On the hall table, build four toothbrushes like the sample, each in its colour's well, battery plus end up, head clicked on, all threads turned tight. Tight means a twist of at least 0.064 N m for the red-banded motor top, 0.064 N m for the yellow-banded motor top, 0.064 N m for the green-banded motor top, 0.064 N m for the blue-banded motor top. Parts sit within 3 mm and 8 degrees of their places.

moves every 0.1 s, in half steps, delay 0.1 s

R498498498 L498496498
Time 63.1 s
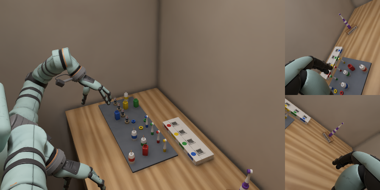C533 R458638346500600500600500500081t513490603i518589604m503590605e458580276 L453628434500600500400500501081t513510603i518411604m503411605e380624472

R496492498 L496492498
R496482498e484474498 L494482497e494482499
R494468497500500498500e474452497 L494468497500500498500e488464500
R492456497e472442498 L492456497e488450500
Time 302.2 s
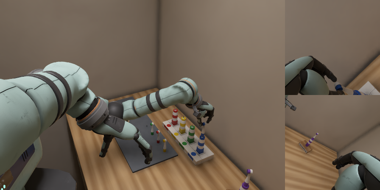C533 R489597338500600500599500490081t513490603i518589604m503590605e461530269 L560649427504600502410505456012t512478604i513443605m505463558e470637427

L479476509i500499500
L452480528500502500500m500500502
L428492545
L414500556500502502500m500500502
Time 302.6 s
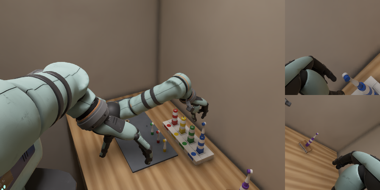C533 R489597337500600500599500490081t513490603i518589604m503590605e461530269 L551646433505600502410505457013t512478604i513442605m505463561e463640432

L410504559
L410508559500500504500e424518543
L410512557500500504500m500500501
L412520556500502504500
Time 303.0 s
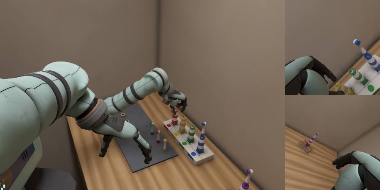C533 R489597338500600500599500490081t513490603i518589604m503590605e461530268 L531648446503600501410503457013t512478604i513442605m505463562e446645441

L415530554
L419544552500502504500
L428556547
L445564533
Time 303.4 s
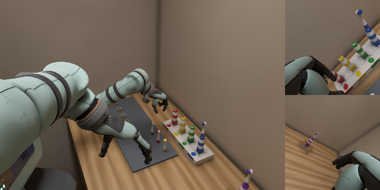C533 R489597338500600500599500490081t513490603i518589604m503590605e461530268 L514658458501600500409501459013t512478604i513442605m505463562e426648445

L463568522500500502500
L481556510
L494540503
L498520500
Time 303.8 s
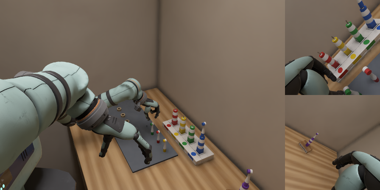C533 R489597337500600500599500490081t513490603i518589604m503590605e461530268 L509671461500600500409500459013t512478604i513442605m505463562e418651442

L498504498500502500500
hold
hold
hold
hold
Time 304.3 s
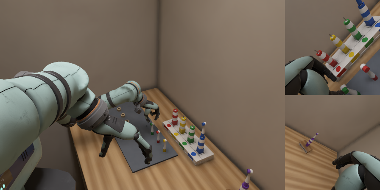C533 R489597338500600500599500490081t513490603i518589604m503590605e461530268 L509672461500600500408500460013t512478604i513442605m505463562e418651442

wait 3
L498510498500498500500
L498526498500496500500t501498500i500503500
L498524498t500496500i500505500
L496514498i500505500
